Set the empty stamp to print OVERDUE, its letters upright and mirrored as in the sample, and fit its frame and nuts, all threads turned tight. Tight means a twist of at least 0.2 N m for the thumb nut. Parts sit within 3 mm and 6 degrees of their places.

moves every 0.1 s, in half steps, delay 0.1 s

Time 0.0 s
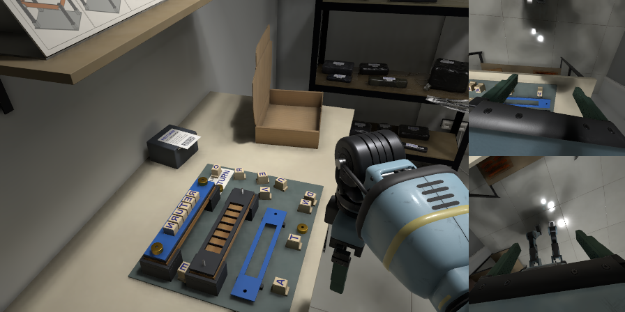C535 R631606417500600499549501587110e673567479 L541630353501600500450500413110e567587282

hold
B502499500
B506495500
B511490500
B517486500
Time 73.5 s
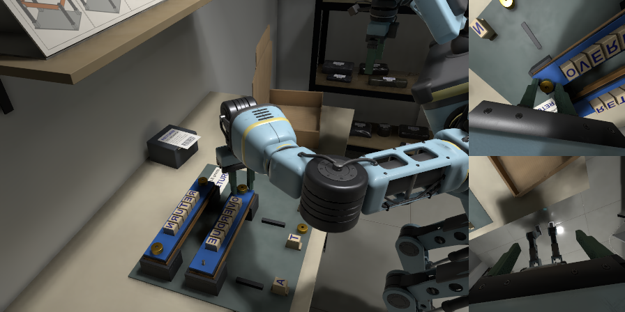C535 R595606509500600499549501587110e636567572 L497654431500600500417500445034e533598362

L499500498500386500500
L500498500500386500500
L500500500502384499500e500496500
Re496506501 L500500500502382499500
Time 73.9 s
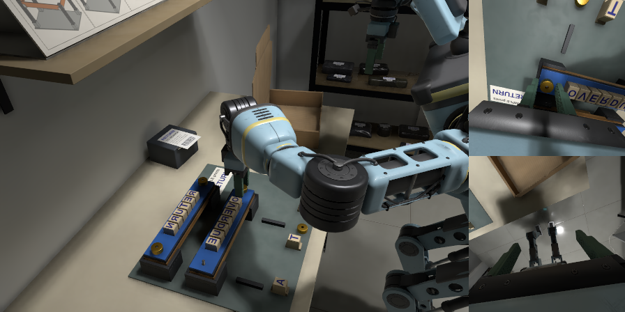C535 R595606509500600499549501587110e637566571 L497654430500600500489500401034e533597362

L500500500502382499500
L500502500500384500500e498498501
L500498500500384500500
L500500500500384500500e500496500
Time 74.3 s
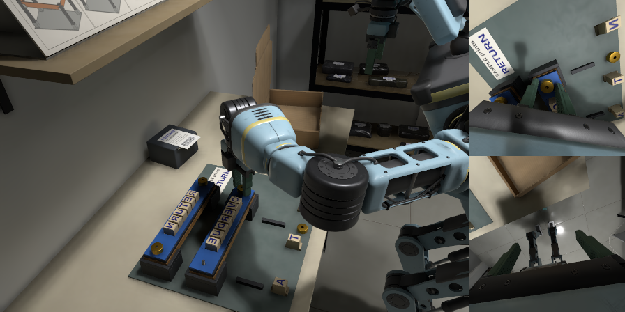C535 R595606509500600499549501587110e636567572 L497654430500600500570500429034e533597362

L500502500502384499500
Re502500499 L500500500502384499500e500494500
L500500500500410500479
L500498500500456500500
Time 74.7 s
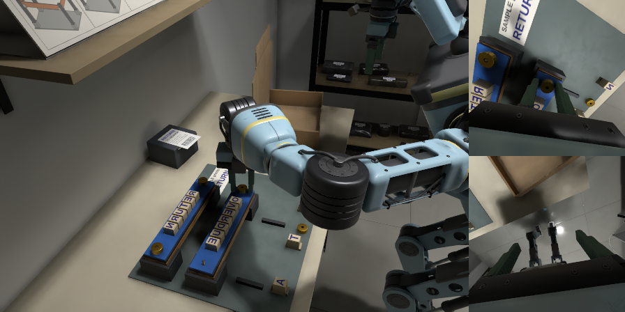C535 R595606509500600499549501587110e636567571 L497655430500600500600500502025e533596362

hold
hold
L500498500500500500500
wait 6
L500498500500550500500
L502498499500598500500
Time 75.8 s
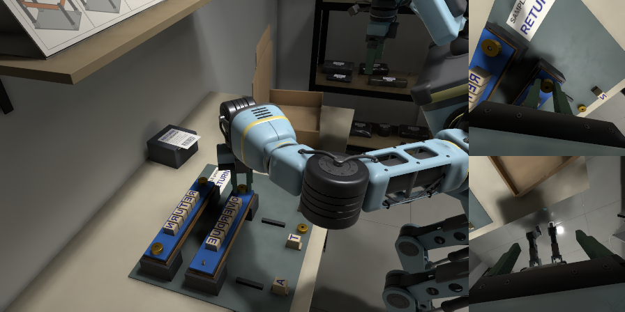C535 R595606509500600499549501587110e636567571 L497655430500600500600500507024e533596362

L502498499500614500500e498500501
L500498500500616500500
L500498500498616501500
L500498500498616501500e498500501
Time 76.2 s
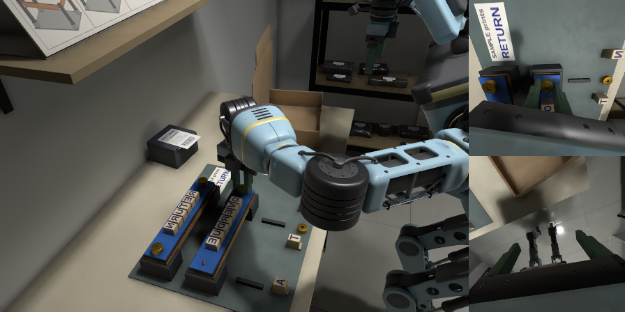C535 R595606509500600499549501587110e636567572 L497655430500600500566500425024e533597362

L500498500500616500500
L500498500500616500500e499500498
L500498500498616501500
L500498500498616501500e499498498
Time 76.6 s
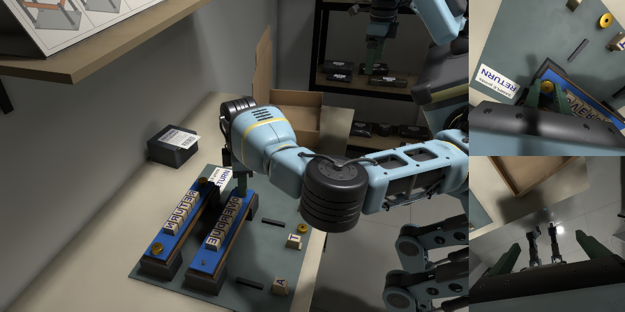C535 R595606509500600499549501587110e636567571 L497655430500600500484500401024e533597362

L500498500500618500500
L500498500498616501500
L500498500499616502500e499496498
L500498500500616500500
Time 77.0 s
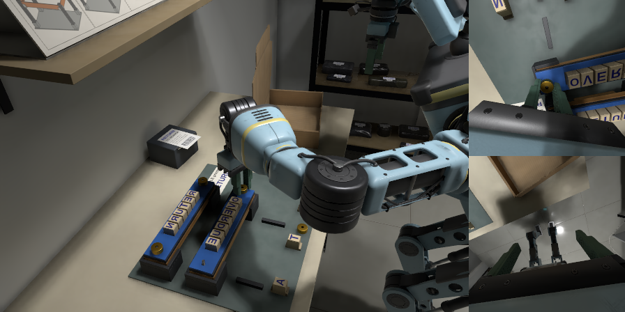C535 R595606509500600499549501587110e636567571 L497655430500600500419500442024e533598362

L500498500498618501500
L500498500499616502500
L500498500500616500500e499498502
L500498500500616500500
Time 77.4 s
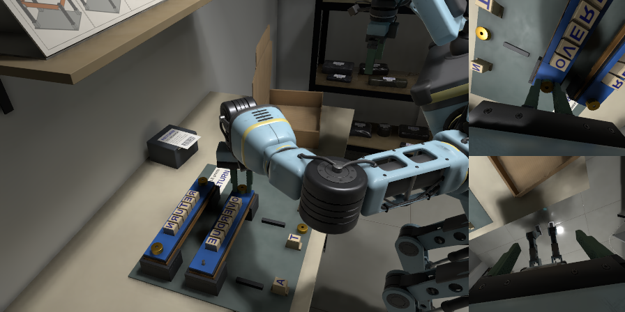C535 R595606509500600499549501587110e636567571 L497655430500600500407500536024e533598362

L500498500501616502500
L500498500498618501500e499500502
L500498500500616500500
L500498500500616500500
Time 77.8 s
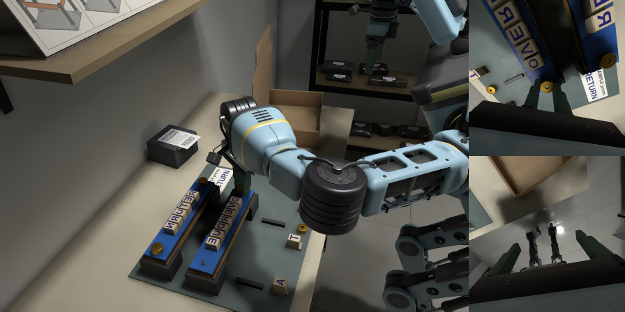C535 R595606509500600499549501587110e636567572 L497655430500600500459500591024e533598362

L502498499498616501500e499498502
L500498500500616500500
L500498500500616500500
L500498500501608502500e499498502
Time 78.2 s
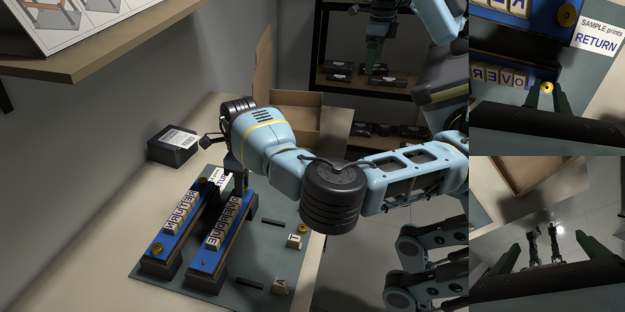C535 R595606509500600499549501587110e636567571 L497655430500600500554500584024e533599362

L500498500500568500500
L500498500500524500500
hold
hold
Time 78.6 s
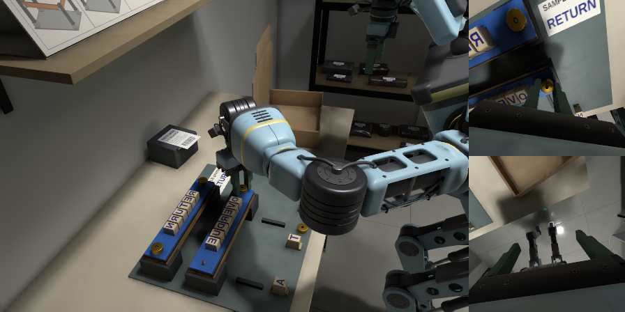C535 R595606509500600499549501587110e636567571 L497655430500600500583500556024e533599362

L500498500500498500510
L500498500500500500509
hold
hold
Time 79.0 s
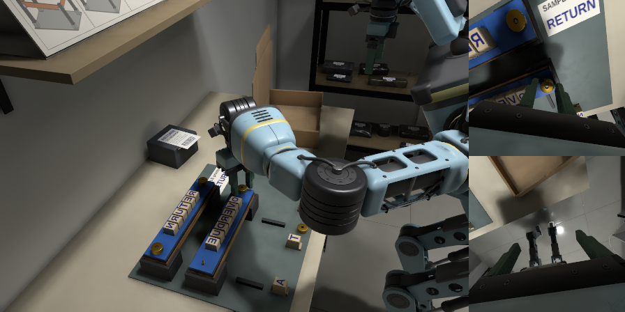C535 R595606509500600499549501587110e636567571 L497654430500600500583500555033e533599362

L500500500500490500500
L500500500500450500500
L500500500500408500500
L500500500500388500500e500496500
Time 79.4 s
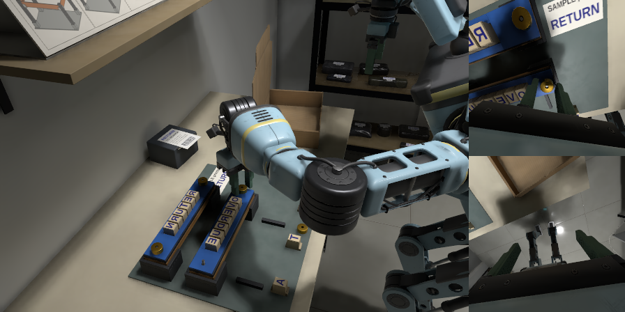C535 R595606509500600499549501587110e636567571 L497654430500600500566500575033e533599362

L500500500500382500500
L500500500500382500500
L500500500500384500500e500494500
L500500500500384500500
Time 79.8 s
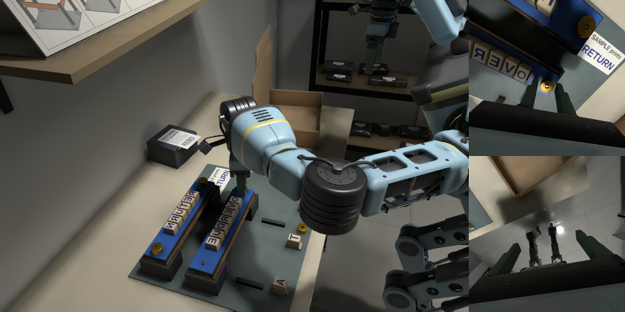C535 R595606509500600499549501587110e636567571 L497654430500600500484500599033e533598362

L500500500500384500500
L502502499500384500500e500498500
L500500500500382500500
L500498500502382499500
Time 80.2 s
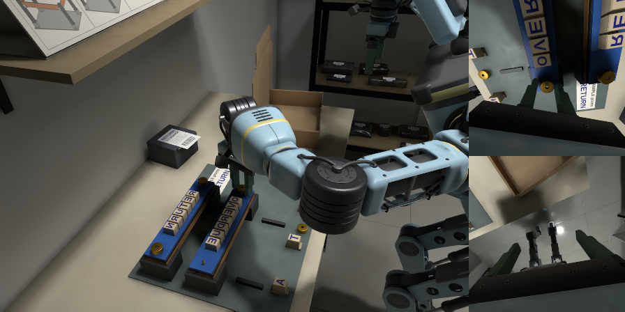C535 R595606509500600499549501587110e636567571 L497654430500600500413500550033e533598362

L500500500502386499500e499496498
L500500500500386500500
L500500500500384500500
L500500500500384500500e500496500
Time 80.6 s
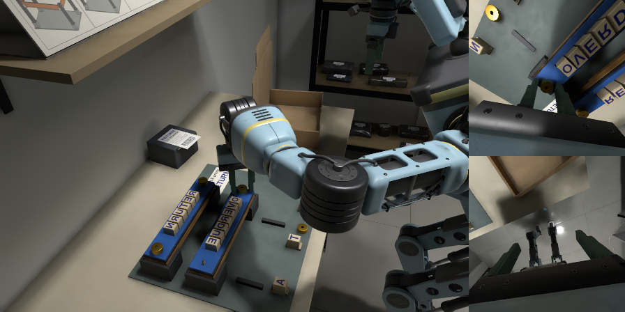C535 R595606509500600499549501587110e636567571 L497655430500600500403500476033e533598362

L500500500500384500500
L500498500500384500500
L500500500502384499500e499498498
L500500500502384499500
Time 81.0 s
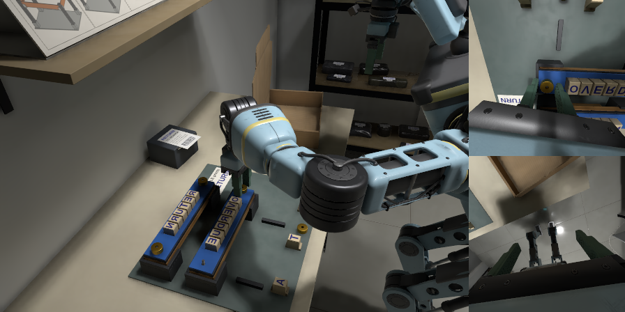C535 R595606509500600499549501587110e636567571 L497654430500600500468500405033e533597362

L500500500500384500500e498496501
L500502500500384500500
L500500500500384500500e500496500
L500500500500384500500
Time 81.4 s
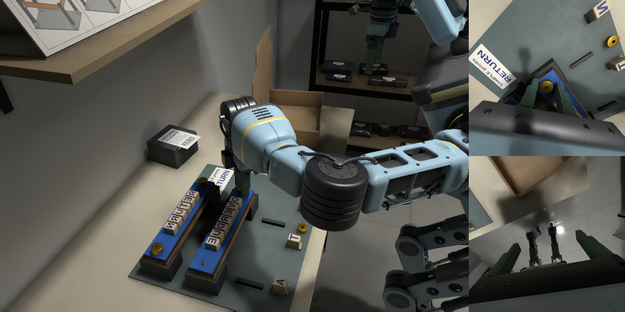C535 R595606509500600499549501587110e636567571 L497654430500600500553500415033e533597362

L500500500502384501500e499496498
L500502500502384501500
L500498500500392500479
Re502500499 L500500500499432498500e501494502
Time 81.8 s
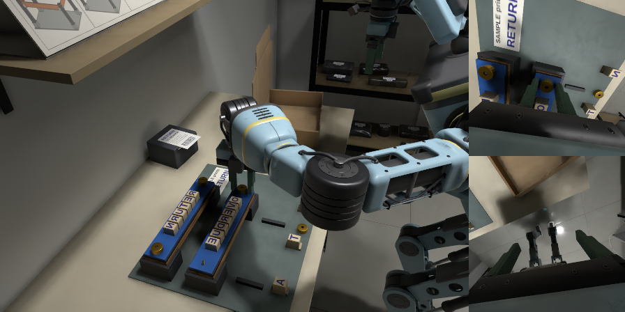C535 R595606509500600499549501587110e636567572 L497654430500600500597501476033e533596362

L500500500500476500500
hold
hold
hold
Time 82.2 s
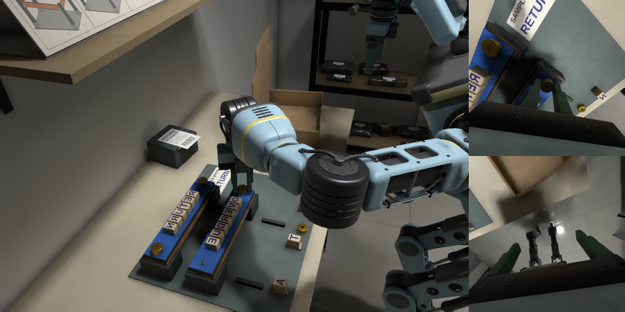C535 R595606509500600499549501587110e637567571 L497654430500600500600500507025e533596362

hold
hold
L500502500
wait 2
L499502498500550500500
L499502498500598500500
L499502498500614500500e498504499
L499502498500616500500
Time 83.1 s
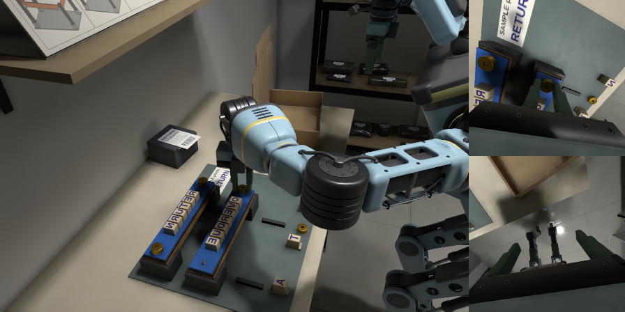C535 R595606509500600499549501587110e637567571 L497654430500600500592500461025e533597362

L500502500498618501500e498502501
L500502500498618501500
L500502500500616500500e498500501
L499502498500616500500
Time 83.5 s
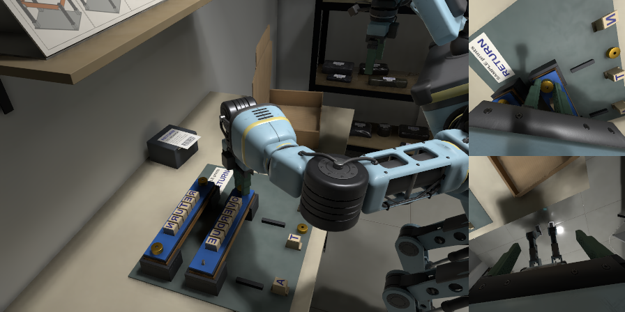C535 R595606509500600499549501587110e637567571 L497654430500600500527500404025e533597362

L499502498498616501500
L499502498498616501500e498498501
L500502500498616501500
L500502500498616501500
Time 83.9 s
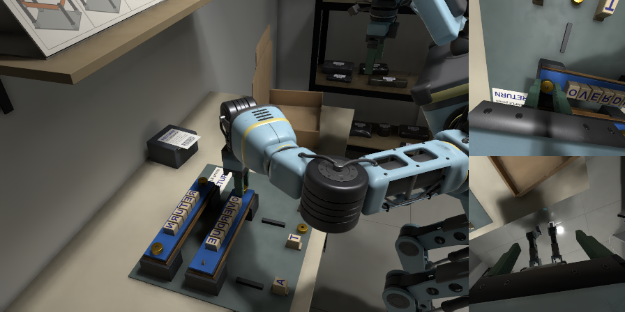C535 R595606509500600499549501587110e637567571 L497655430500600500443500418025e533597362

L499502498498618501500e499500498
L499502498498616501500
L499502498498616501500
L500502500498618501500e500500500
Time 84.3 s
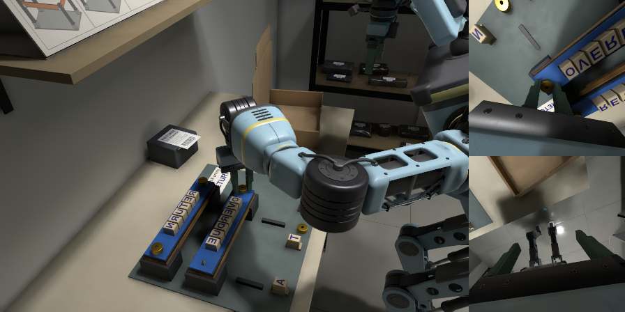C535 R595606509500600499549501587110e637567571 L497655430500600500400500492025e533598362

L500502500498616501500
L500502500500616500500
L500502500500616500500e501500496
L499502498500616500500
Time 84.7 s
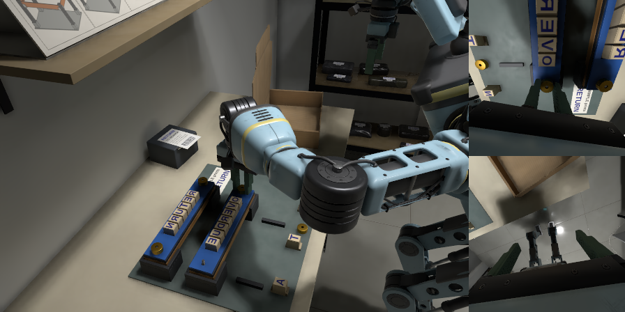C535 R595606509500600499549501587110e637567571 L497655430500600500431500573025e533598362

L500502500500616500500
L500502500500616500500e500500500
L500502500500616500500
L500502500499616502500
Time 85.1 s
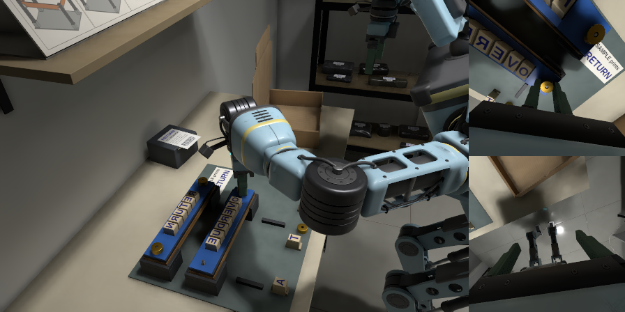C535 R595606509499600499549501587110e637567571 L497655430500600500512500599024e533599362

L500502500499618502500e500500500
Re496506501 L500502500500610500500
L500502500500566500500
L500502500498522501500
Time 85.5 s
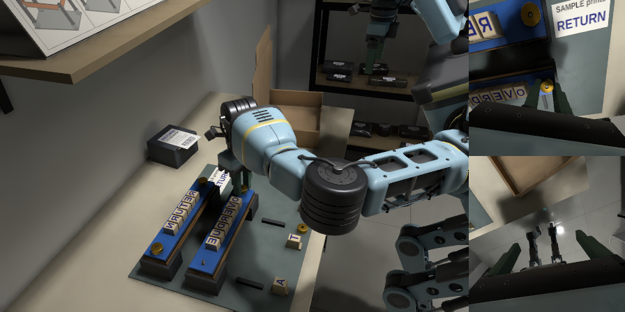C535 R595606509500600499549501587110e636568572 L497655430500600500581500559025e533599362

hold
L500502500500500500500
hold
hold
L500502500500500500510
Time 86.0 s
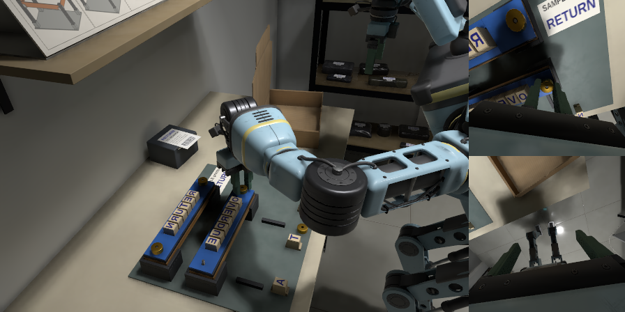C535 R595606509500600499549501587110e636567572 L497655430500600500583500555024e533599362

L500502500500500500509
hold
hold
L500498500500490500500
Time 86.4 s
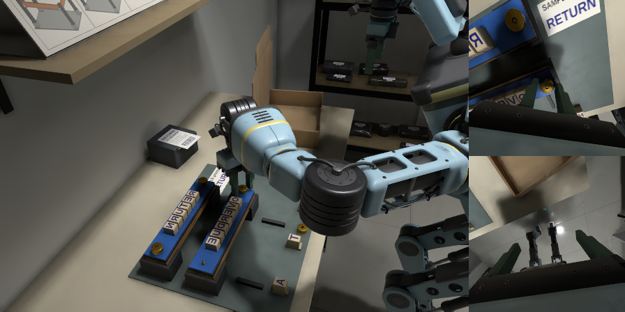C535 R595606509500600499549501587110e636567572 L497655430500600500583500555033e533599362

L500500500500452500500
L500500500500410500500e500496500
L500500500500392500500
L500498500502388499500
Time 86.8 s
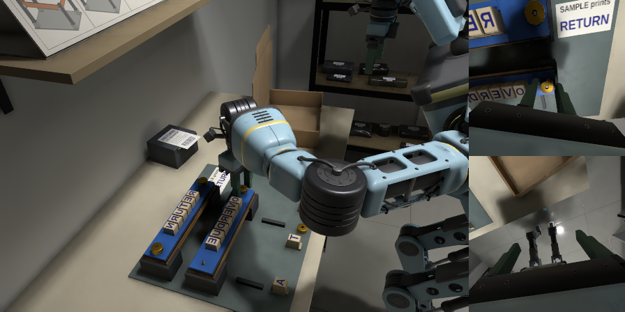C535 R595606509500600499549501587110e636568572 L497655430500600500550500587034e533599362

L500500500502388499500e500496500
L500500500500388500500
L500500500500388500500
L500500500500388500500e500496500
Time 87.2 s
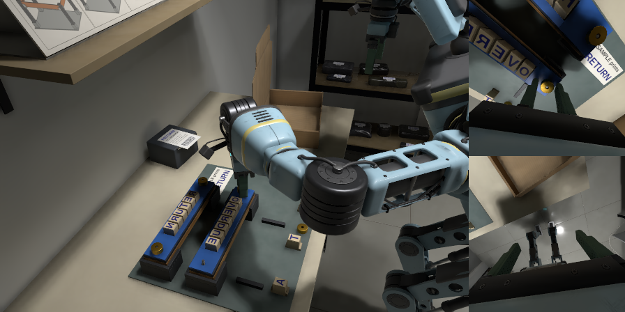C535 R595606509500600499549501587110e636567572 L497655430500600500468500595033e533599362

L500500500500386500500
L500500500500388500500
L500502500500388500500e499496498
L500500500502388499500
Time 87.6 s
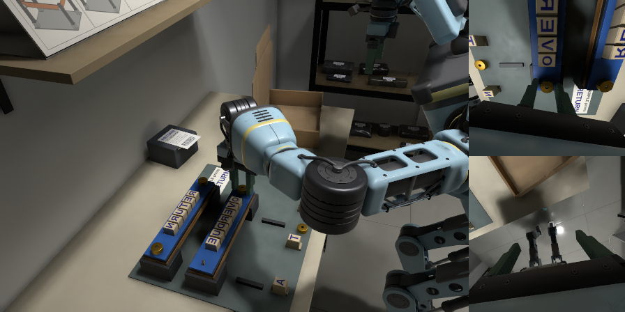C535 R595606509500600499549501587110e636568572 L497655430500600500407500537034e533598362

L502498499502388499500
L500498500500388500500e500496500
L500500500500388500500
L500500500500388500500
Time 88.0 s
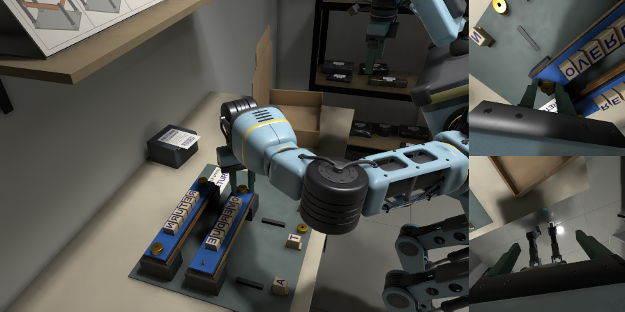C535 R595606509499600499549501587110e636568571 L497655430500600500411500454034e533598362

L499502498500388500500e498494501
L498500501502388499500
L500500500502388499500
L500502500500388500500
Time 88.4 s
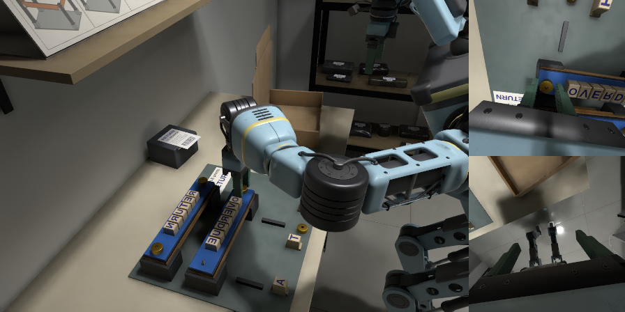C535 R595606509500600499549501587110e636568572 L497655430500600500476500403033e533597362

L500500500500386500500e500496500
L500498500502396499479
L500498500502436499500
L500502500500478500500
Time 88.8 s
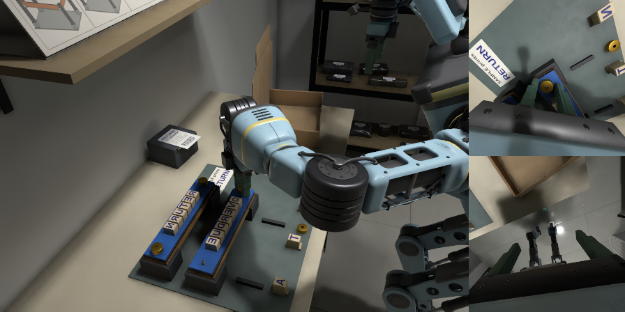C535 R595606509500600499549501587110e636567572 L497655430500600500552500415025e533597362

hold
L500502500500508500500
L500502500500548500500e500498500
L500502500498590501500
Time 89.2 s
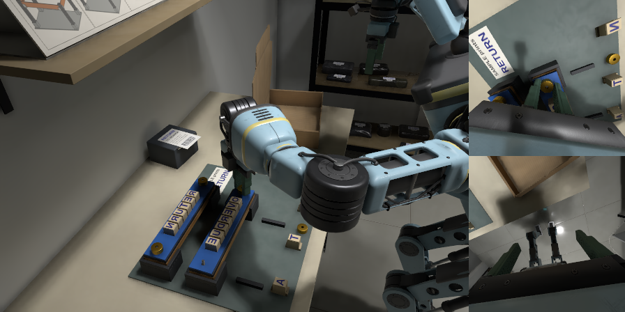C535 R595606509500600499549501587110e636567572 L497655430500600500550500413025e533597362

L500502500498610501500
L500502500498612501500e499500498
L500502500498614501500
L500502500498612501500
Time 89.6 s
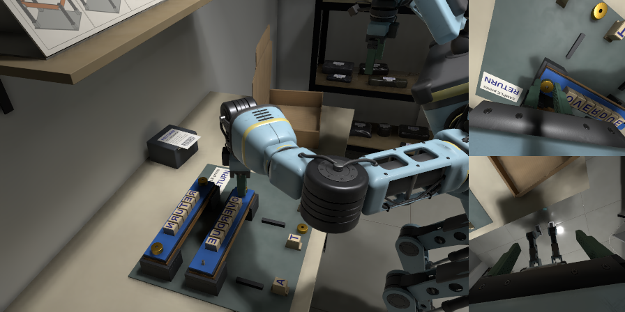C535 R595606509500600499549501587110e636568572 L497655430500600500471500404025e533598362

L500502500498612501500e499496498
L500502500498614501500
L500502500498612501500
L500502500498612501500
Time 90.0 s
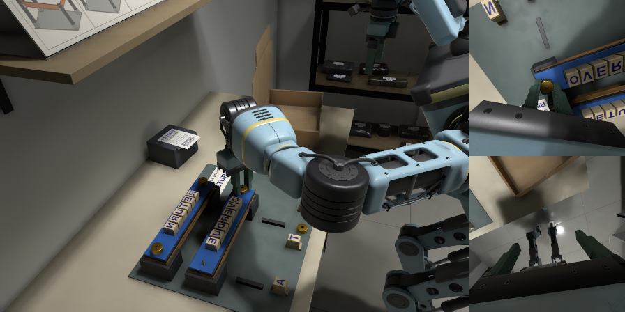C535 R595606509500600499549501587110e636568572 L497655430500600500409500460025e533598362

L500502500498614501500e499500502
L500502500500612500500
L500502500500612500500
L500502500500612500500e499500502
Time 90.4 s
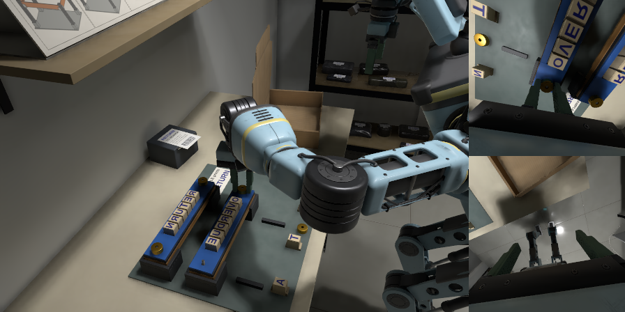C535 R595606509500600499549501587110e636567572 L497655430500600500410500543025e533599362

L500502500500612500500
L500502500498612501500
L500502500498612501500e499500502
L500502500500612500500
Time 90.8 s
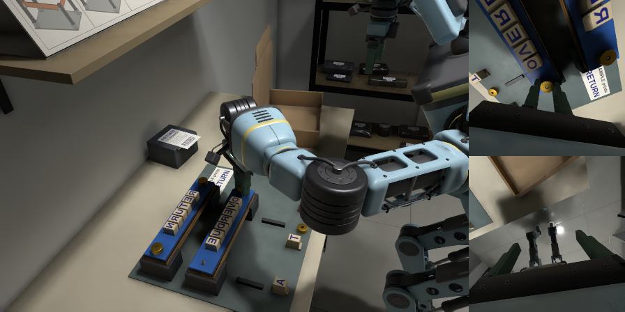C535 R595606509500600499549501587110e636567572 L497655430500600500473500596025e533599362

L500502500500614500500
L500502500500612500500e499500502
L500502500498612501500
L500502500498606501500
